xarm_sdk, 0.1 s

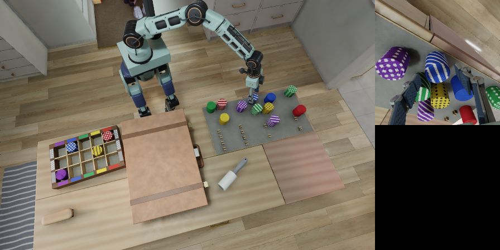R 529 524 81, 25 18 -95, -58 82 0, 78. Base. Camera 908 -104 1116, -34 16 -93, 43 90 -1
arm.set_servo_cartesian([528.8, 523.7, 80.6, 179.9, 17.9, -144.9])
arm.set_gripper_position(479)
base.move(0.0, 0.0, 0.0)

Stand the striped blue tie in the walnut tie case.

arm.set_gripper_position(300)
base.move(0.0, 0.1, 0.0)
